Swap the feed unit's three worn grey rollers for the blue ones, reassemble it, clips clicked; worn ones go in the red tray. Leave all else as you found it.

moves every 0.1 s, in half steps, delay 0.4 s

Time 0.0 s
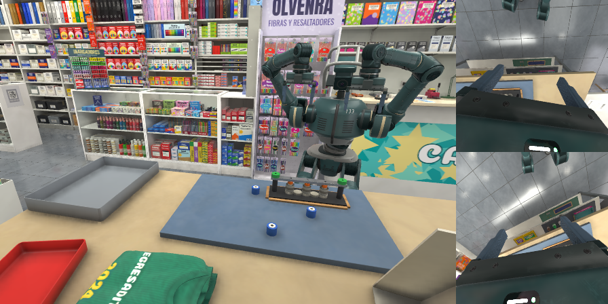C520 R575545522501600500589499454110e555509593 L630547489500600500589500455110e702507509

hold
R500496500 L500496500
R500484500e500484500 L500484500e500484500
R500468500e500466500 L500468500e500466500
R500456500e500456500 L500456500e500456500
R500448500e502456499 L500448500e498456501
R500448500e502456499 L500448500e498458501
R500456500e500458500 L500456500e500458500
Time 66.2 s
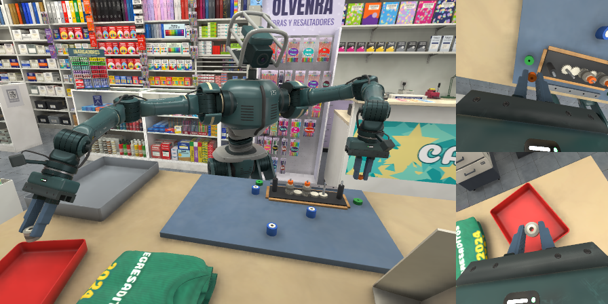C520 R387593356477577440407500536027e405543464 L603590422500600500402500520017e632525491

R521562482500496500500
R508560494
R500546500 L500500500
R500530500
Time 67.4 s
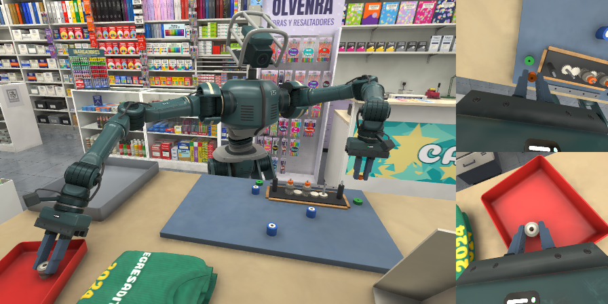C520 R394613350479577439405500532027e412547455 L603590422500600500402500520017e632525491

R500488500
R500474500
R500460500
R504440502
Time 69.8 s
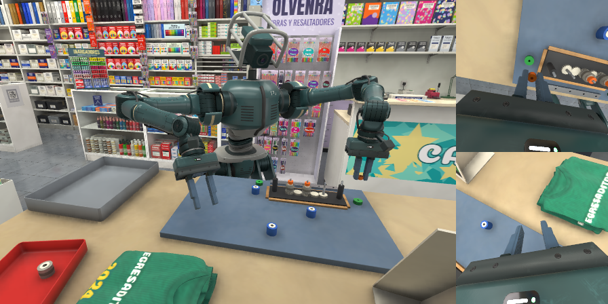C520 R483588377529577443411500455036e410539457 L603590422500600500402500520017e632525491

R630498542502466499500e574482448
R629498541500466500500e579488451
R629498541499466498500e586490456
R623500540499468498500
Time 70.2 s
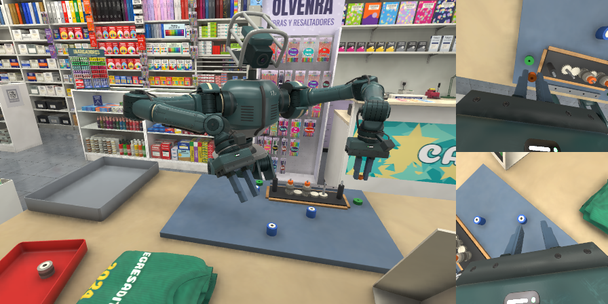C520 R515588387544577453427499431036e421537446 L603590422500600500402500520017e632525491

R610504538500470500500
R588520530500476500500
R558542519502484499500
R530550511502490499500
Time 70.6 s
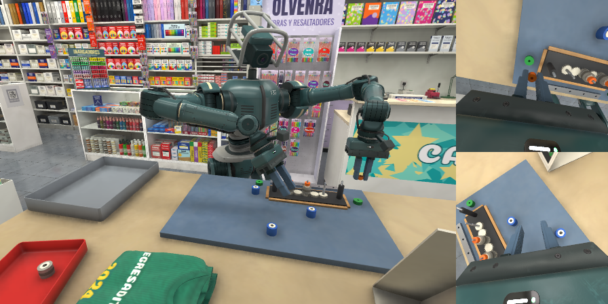C520 R543587396554577466447500415036e439533435 L603590422500600500402500520017e632525491

R511542504
R503526500
R500510500
hold
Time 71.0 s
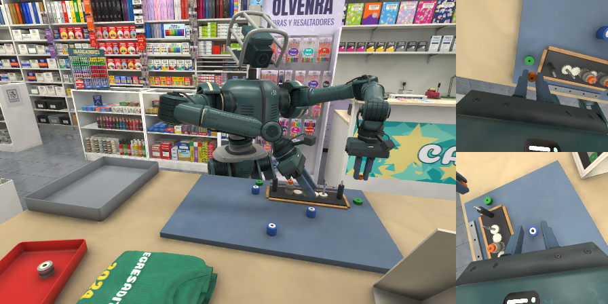C520 R560594402559577476461501408036e454536430 L603590422500600500402500520017e632525491

hold
hold
hold
R502514499500500500508
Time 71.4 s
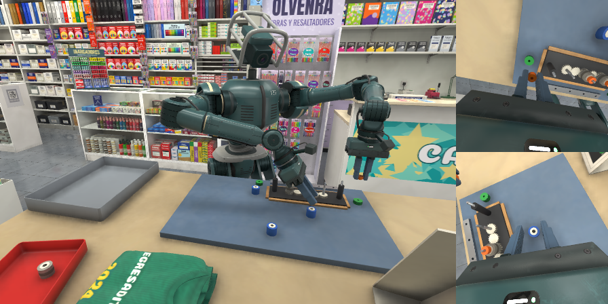C520 R561598402559577476462501408036e456539429 L603590422500600500402500520017e632525491

R503528500e509506498
R503540500
R503540500
R500536500
R500524500
R500512500
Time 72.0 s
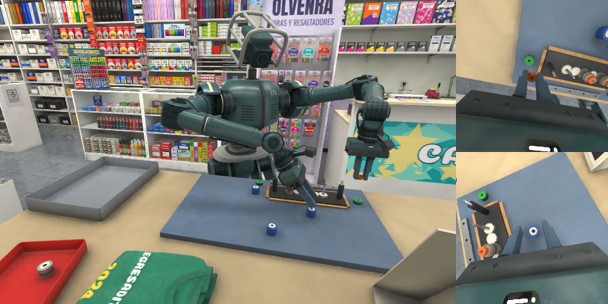C520 R561601402559577476462501408044e457540429 L603590422500600500402500520017e632525491

hold
R500500500
hold
R500500500497500500460
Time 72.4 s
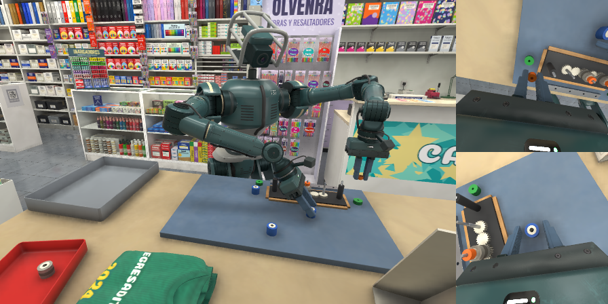C520 R562608402559577476462500408044e458544428 L603590422500600500402500520017e632525491

R500500500497500500460
R498500501500500500461
hold
hold
hold
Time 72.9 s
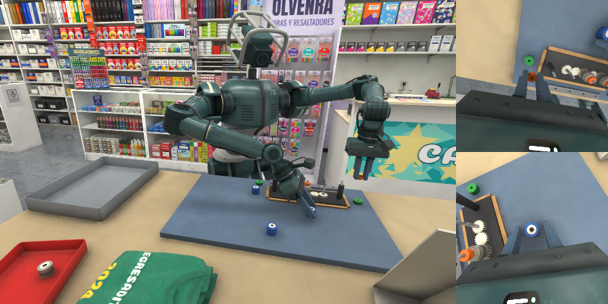C520 R562609402559577475462500408038e458544428 L603590422500600500402500520017e632525491

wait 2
R500492500
R500480500
R500466500
R500454500
R500434500
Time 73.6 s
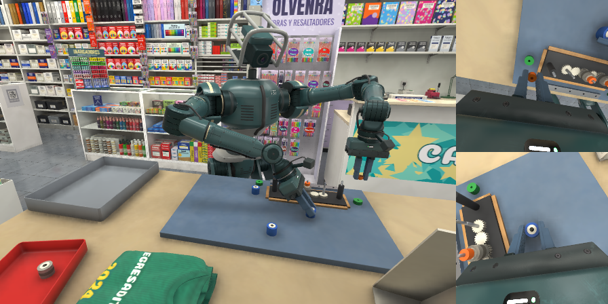C520 R561609403559577475462500408026e458544428 L603590422500600500402500520017e632525491

R501418502e498454504
R510422512500498500500
R520440527500494500500
R538464549500490500500
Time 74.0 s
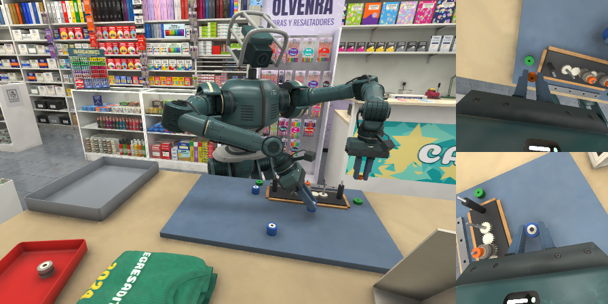C520 R561602402559577475462500408026e457541429 L603590422500600500402500520017e632525491

R554484567500486500500
R560498577500484500500
R559502576500484500500e553490497
R546514561500486500500
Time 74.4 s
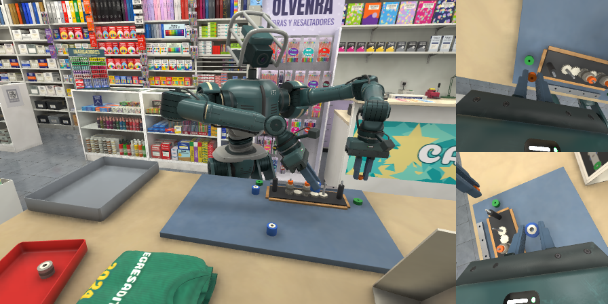C520 R563588404560577476463500407026e457533430 L603590422500600500402500520017e632525491

R529524541500490500500
R514528520
R505526506
R501516502
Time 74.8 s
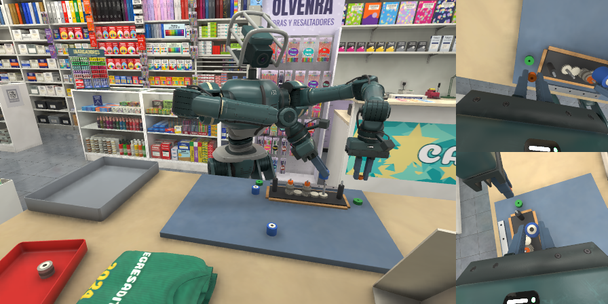C520 R576585421562577483474500403026e467531429 L603590422500600500402500520017e632525491

hold
hold
hold
hold
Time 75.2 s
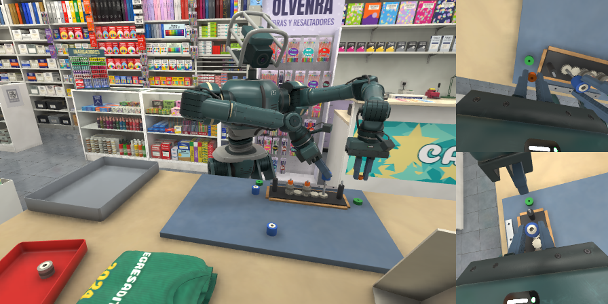C520 R580590426563577486478500402026e471533428 L603590422500600500402500520017e632525491

R499510498
R499522498
R500530500
R500530500
R500528500
R500522500
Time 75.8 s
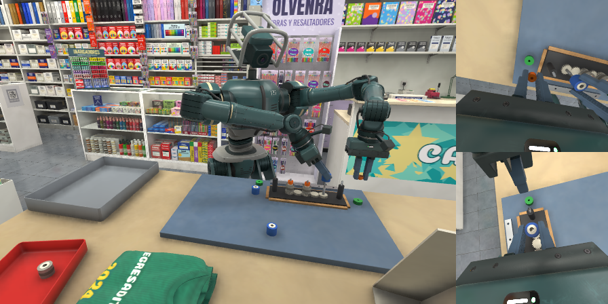C520 R580591427563577486478500402026e471534428 L603590422500600500402500520017e632525491

R500512500
hold
hold
hold
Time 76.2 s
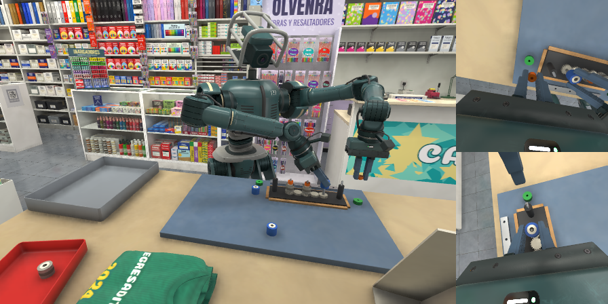C520 R580598427563577486478500402026e472538428 L603590422500600500402500520017e632525491

R499512498
R499522498
R499526498
R500522500
R500514500
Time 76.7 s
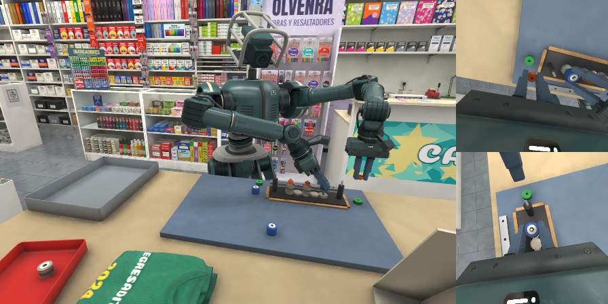C520 R580599427563577486478500402026e472539428 L603590422500600500402500520017e632525491

hold
hold
R499506498501500502516
hold
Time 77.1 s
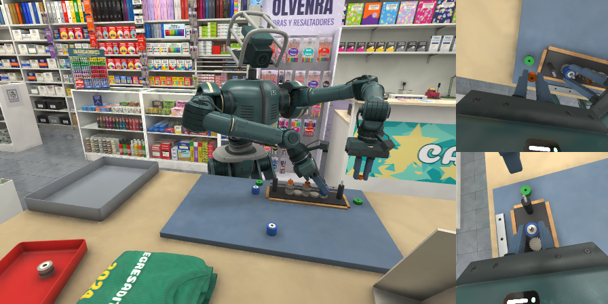C520 R580604427563577486478500402026e473542427 L603590422500600500402500520017e632525491

hold
R503498500
hold
hold
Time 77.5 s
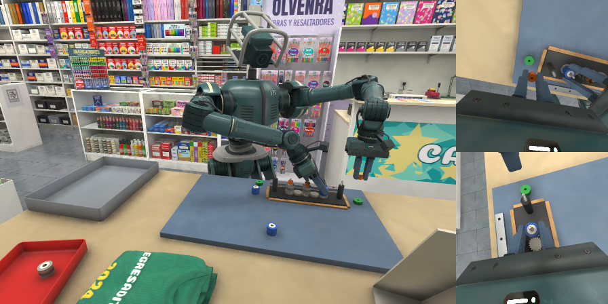C520 R579604427562577486478500402032e473542427 L603590422500600500402500520017e632525491

R500488500e500488500
R500470500e498474501
R490460503499500498500 L490502503
R472462508500500497500 L473502505
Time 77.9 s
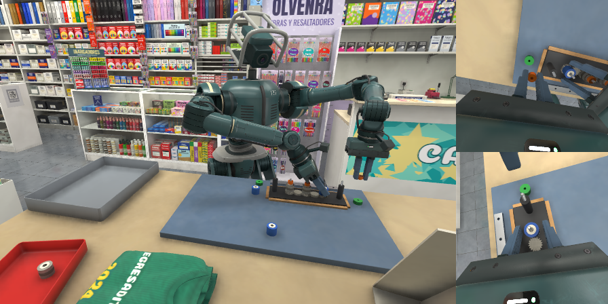C520 R580605426562577486478500402042e473542427 L603590422500600500402500520017e632525491

R447468511499500493500 L444500508
R415482517498500491500 L416502516
R393494522498500488500 L408504518
R386498526498498488500e369512534 L416504516
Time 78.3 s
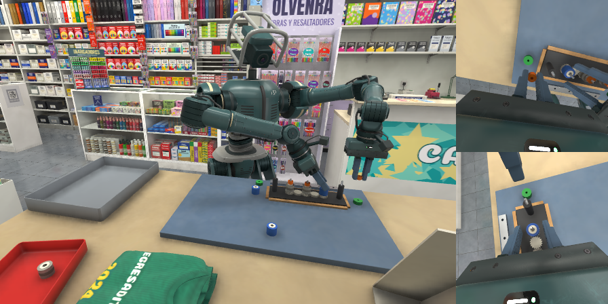C520 R579599427563577486478500402042e472538428 L602590422500600500402500519017e632525491

R397502524498498488500e377510544 L438508510
R415504520499500490500 L465512506
R439518515499500490500 L485512504
R470536507498498491500 L496506501
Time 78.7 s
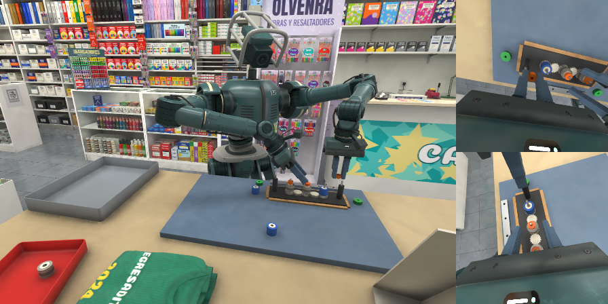C520 R562595430567572485478500402042e452538430 L586590425500600500402500520017e627524487

R490546503498498491500
R497540500499500493500
R500526500499500496500
R500510500
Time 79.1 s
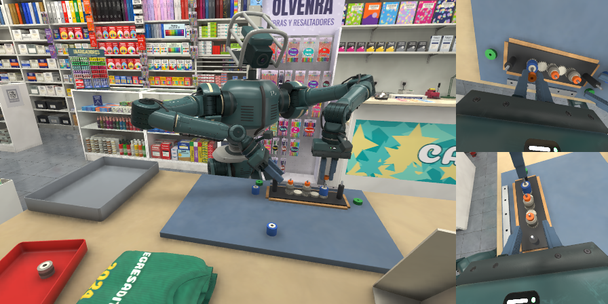C520 R542597434574565484479500402042e430542439 L577592426500600500402500520017e624524484

hold
hold
hold
R500500500500500500460
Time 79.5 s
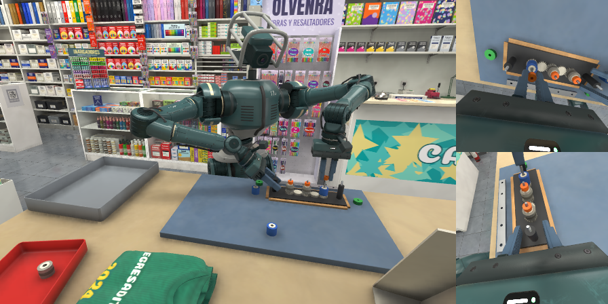C520 R542604434577562484479500402042e427549441 L577593426500600500402500520017e624524484

R500500500500500500460
R500500500500500500460
hold
hold
hold
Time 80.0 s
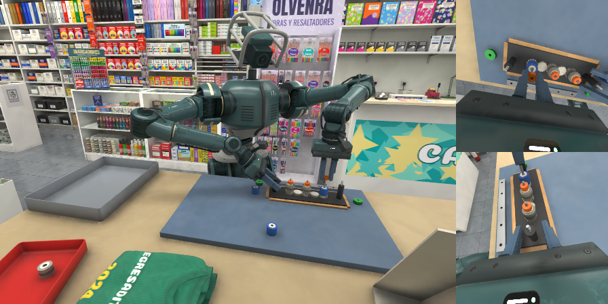C520 R542604434577562484479500402035e427550441 L577593426500600500402500520017e624524484

R500502497
R500506497501502504500
R499508498501502507500
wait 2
R500508497
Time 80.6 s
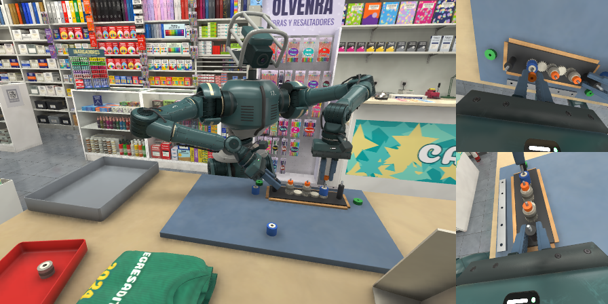C520 R542604435577562484479500402018e427550441 L577593426500600500402500520017e624524484

hold
L500506500
L500514500
L500518500
L502520499
L502516499
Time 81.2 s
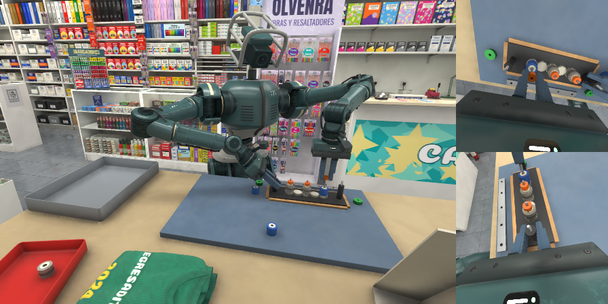C520 R542604435576563484479500402018e427549441 L577593426500600500402500520017e624524484

hold
hold
hold
L500510500
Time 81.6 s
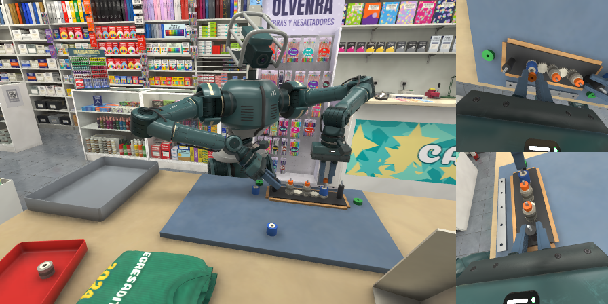C520 R542604435576563484479500402018e427549441 L577596426500600500402500520017e624526484

L500522500
L500528500
L500526500
L500520500
L500518500
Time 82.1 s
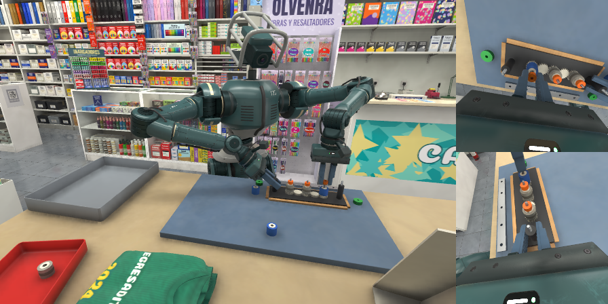C520 R542604435576563484479500402018e427549441 L577597426500600500402500520017e624526483

L500510500
L500502500
L500498500
L500494500
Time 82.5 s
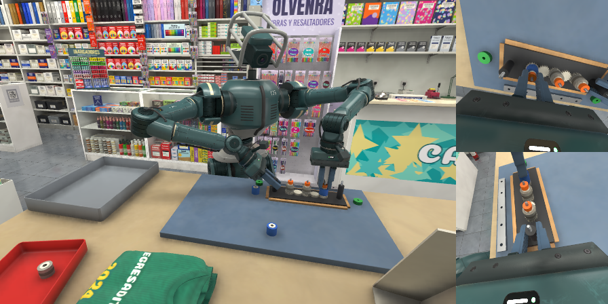C520 R542604435576563484479500402018e428549441 L577600426500600499402500519017e624528483

hold
hold
L499494498500500500515
hold
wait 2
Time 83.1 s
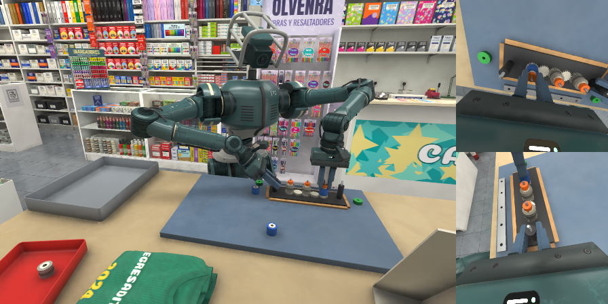C520 R542604435576563484479500402018e427549441 L577600426500600500402500520017e624528483

hold
hold
L500494500
L500478500
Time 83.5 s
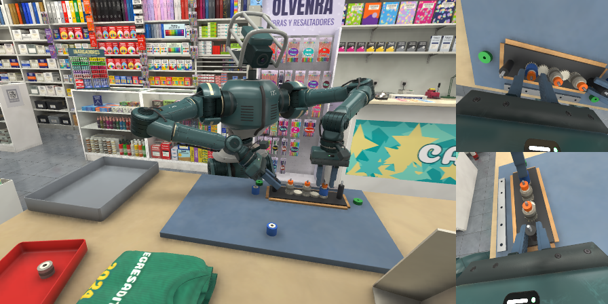C520 R542604435576563484479500402018e428549441 L577599426500600500402500520032e624527483

L494466500
L483464504e489472499
L457472508e479478491
L427488512e465486480
L409500516
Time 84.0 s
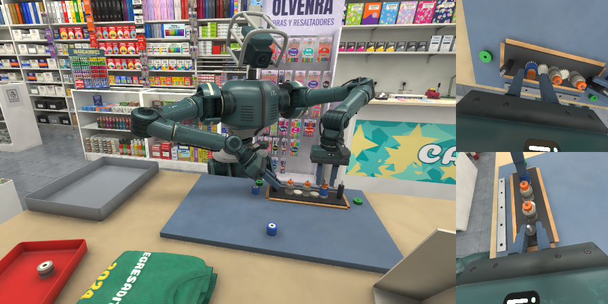C520 R542604435576563484479500402018e428549441 L577597426500600500402500520032e624526483

L408500518
L424508515
R500508497500500503500 L448522510
L473532505
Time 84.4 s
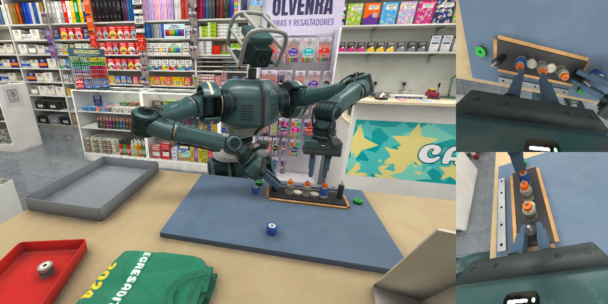C520 R542604435576563484479500402018e428549441 L567591428500600500402500520032e619522481

L490536501
L499532498
L502522499
L502512499
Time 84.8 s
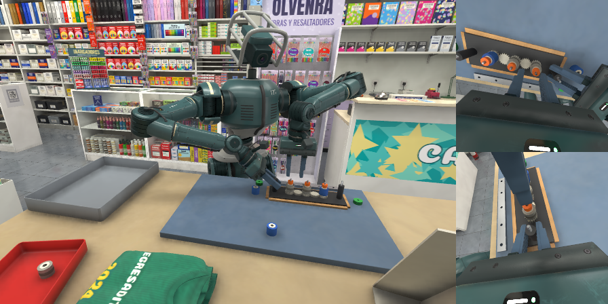C520 R542604435576563484479500402018e428549441 L551593432500600500402500520032e610522476

hold
hold
hold
L500500500500500500468
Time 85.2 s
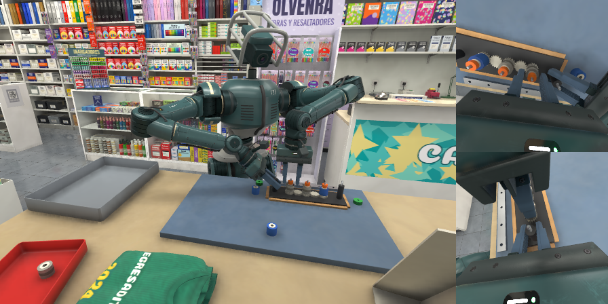C520 R542604435576563484479500402018e428549441 L549599432500600500402500520032e609525475

hold
hold
hold
hold
hold
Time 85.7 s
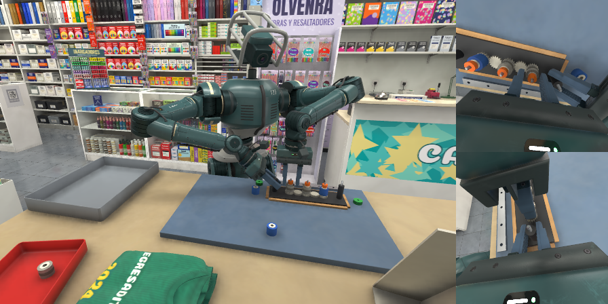C520 R542604435576563484479500402018e428549441 L550600432500600500402500520028e609525475

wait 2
L502496499
L502490499
L502482499
L500482500
hold
L500498500
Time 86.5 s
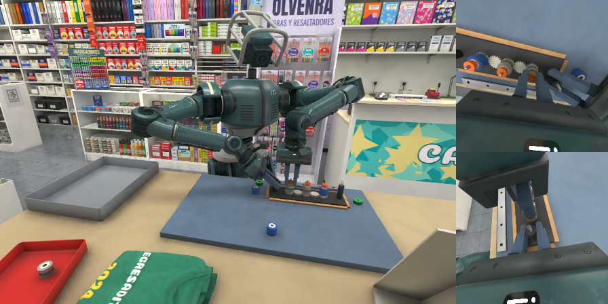C520 R542604435576564484479500402018e428549441 L549600432500600500402500520017e609525475

hold
hold
R500508497500500503528
hold
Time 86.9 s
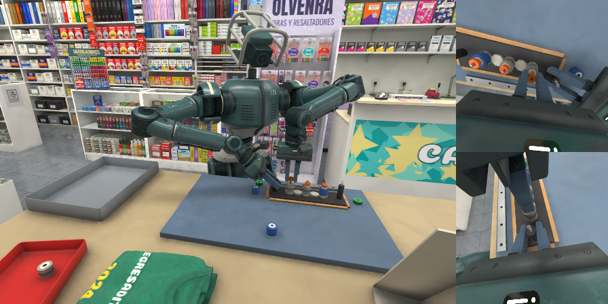C520 R542604435575564484479500402018e428549441 L549597432500600500402500520017e609524475

hold
R498500501
hold
hold
L500498500
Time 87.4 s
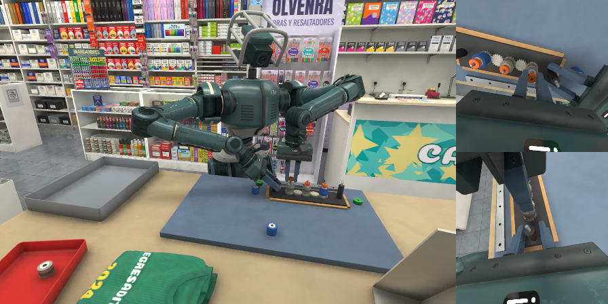C520 R542605434575564484479500402033e428549440 L549597432500600500402500520017e609524475

L500490500
R500498500 L503478500
R500482500 L513470502
R502466499501500504500e503468495 L528466508
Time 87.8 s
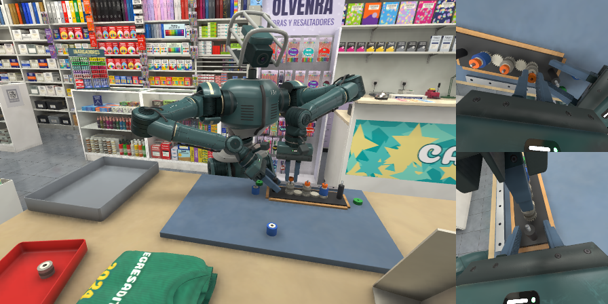C520 R542605434575565484479500402046e428549440 L549597432500600500402500520017e609524475

R509456498502500509500e518454487 L557476518e520492512
R523456496503500513500 L583492527e565486542
R540474492503500519500 L593500529
R551496489504502520500 L584502528
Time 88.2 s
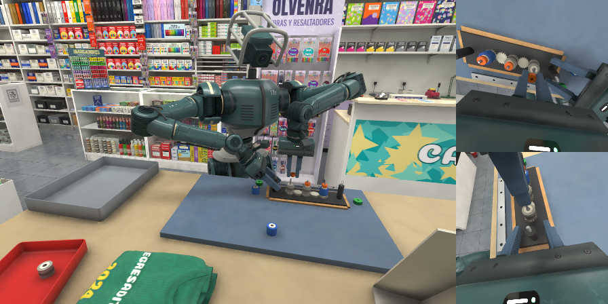C520 R542603434574565484479500402046e428548440 L551592432500600500402500520017e610522476

R539522491504502515500 L561502519
R519538495501500507500 L536500512
R503540497 L517500504
R502530499
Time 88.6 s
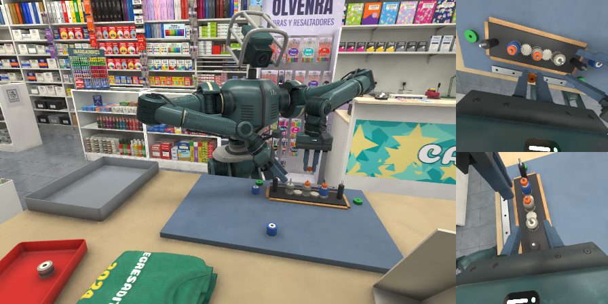C520 R548596433567573486479500402046e436538436 L569590438500600500402500520017e623519485

R500516500
R500506500
hold
R500500500
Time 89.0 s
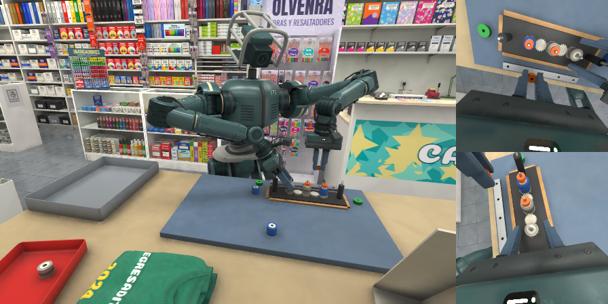C520 R552603432563577486478500402046e445539432 L576590440500600500402500520017e630520491

R500500500500500500460
R500500500500500500460
R500500500500500500460
hold
L500500500
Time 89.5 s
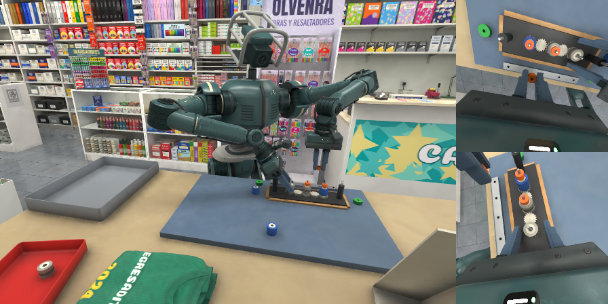C520 R552604432563577486478500402046e445541432 L576590440500600500402500520017e630520491

hold
hold
hold
R499488498
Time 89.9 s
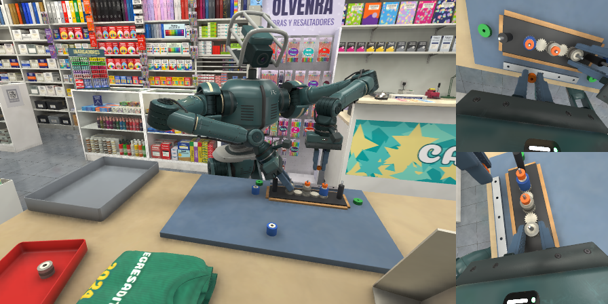C520 R552604432563577486479500402027e445541432 L576590440500600500402500520017e629520491

R499474498
R499464498e495470504
R499458498
R500444500
R497434500
R488440495500504500500
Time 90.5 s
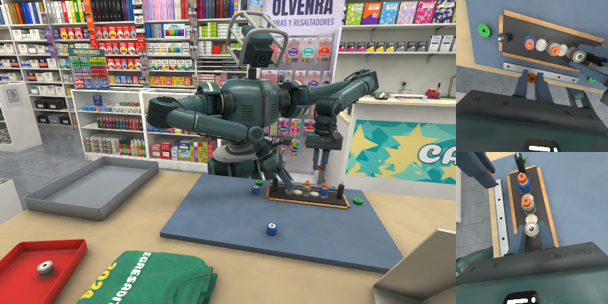C520 R552601432563577486478500402027e445540432 L576590440500600500402500520017e630520491

R473452486500508500500
R439474471500518500500e441488529
R409494457500528500500e420506541
R385506445500534500500e404516557
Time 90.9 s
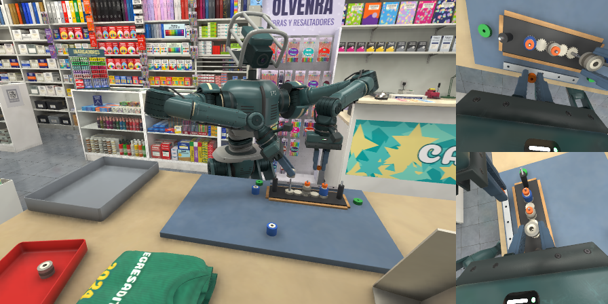C520 R551589432563576486478500402027e443532433 L576590440500600500402500520017e630520491

R376508440501538502500
R373506440501540502500
R370508439500540500500
R370510439500538500500
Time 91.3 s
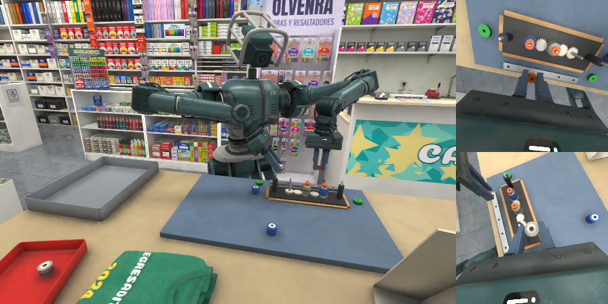C520 R536584425560576476463500407027e431530440 L576590440500600500402500520017e630520491

R370508439500538500500
R369508438500540500500
R369508438500540500500
R367506439500540503500
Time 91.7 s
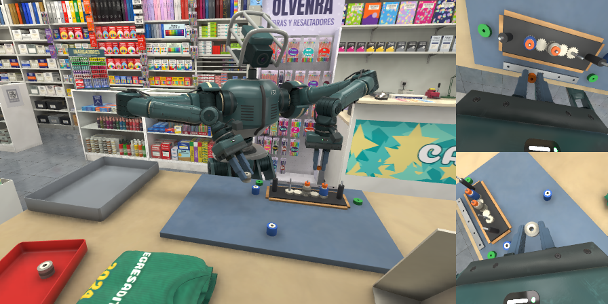C520 R508586411550576460437500422027e411537456 L576590440500600500402500520017e630520491

R369506441500540503500
R369508441500540500500
R369508441500538500500
R367508442500538500500e494512518 Le499500498
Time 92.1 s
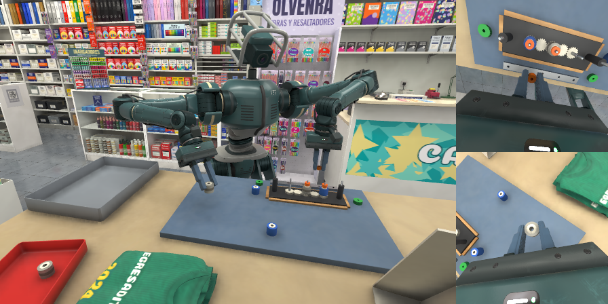C520 R480587398537576447418501443027e401544472 L576590440500600500402500520017e630520491

R367506442500540500500
R369506441498540501500
R369508443498540501500
R369506443498540501500
